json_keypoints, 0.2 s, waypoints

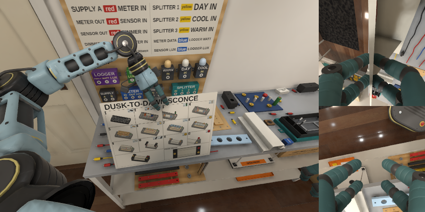R 417 -281 994, 0 0 -100, -41 91 0, 28, tips 19 -22 131, 19 22 131, -19 22 131, -19 -22 131. L 436 198 1062, 2 -55 -84, 74 57 -35, 0, tips 19 5 130, 19 -7 130, -19 -7 130, -19 5 130. Base. Head 28 43. Camera 126 39 1383, 64 34 -69, 47 -88 0
{"right": {"points": [416.4, -280.6, 1114.2, 426.4, -302.6, 994.3, 406.6, -258.6, 994.2], "thumb": [18.6, -22.3, 131.2], "index": [18.6, 22.1, 130.9], "middle": [-18.6, 22.1, 130.9], "ring": [-18.6, -22.4, 130.9]}, "left": {"points": [434.1, 263.4, 1162.6, 443.4, 203.7, 1058.4, 428.6, 192.4, 1065.5], "thumb": [18.6, 5.2, 129.8], "index": [18.6, -7.1, 130.2], "middle": [-18.6, -7.3, 130.1], "ring": [-18.6, 4.9, 129.8]}, "base": [0.0, 0.0, 0.000], "head": [0.493, 0.759]}

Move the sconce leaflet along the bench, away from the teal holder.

{"right": {"points": [416.1, -280.7, 1114.3, 426.4, -302.9, 994.3, 406.3, -258.5, 994.3], "thumb": [18.6, -22.9, 131.2], "index": [18.6, 22.9, 131.1], "middle": [-18.6, 22.9, 131.1], "ring": [-18.6, -22.2, 131.1]}, "left": {"points": [441.5, 268.0, 1159.2, 448.4, 207.1, 1055.6, 433.5, 195.6, 1063.3], "thumb": [18.6, -15.9, 116.8], "index": [18.6, 27.6, 103.3], "middle": [-18.6, 27.8, 103.1], "ring": [-18.6, -27.9, 103.1]}}
